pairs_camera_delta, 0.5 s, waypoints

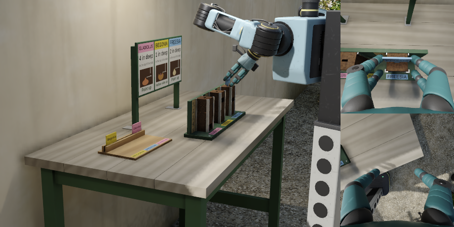R 576 -265 2203, -18 90 41, 73 -16 66, 70, tips 19 -43 131, 19 43 131, -19 92 115, -19 -92 115. L 265 -146 2001, -57 70 43, 41 -21 89, 53, tips 18 34 131, 19 -35 131, -19 -40 131, -19 40 131. Base. Camera 498, 0 -97 -24

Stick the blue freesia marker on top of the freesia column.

R: position x=+0 y=+0 z=+0 rotation rx=+0.4 ry=-0.2 rz=-0.3 grip=-1 thumb thumb_x=+0 thumb_y=+0 thumb_z=+0 index index_x=+0 index_y=+0 index_z=+0 middle middle_x=+0 middle_y=+0 middle_z=+0 ring ring_x=+0 ring_y=+1 ring_z=+0 | L: position x=+0 y=+8 z=+3 grip=-14 thumb thumb_x=+0 thumb_y=-7 thumb_z=-1 index index_x=+0 index_y=+10 index_z=-1 middle middle_x=+0 middle_y=+0 middle_z=+0 ring ring_x=+0 ring_y=+0 ring_z=+0 | base forward=+0 left=+0 turn_left=+0.0
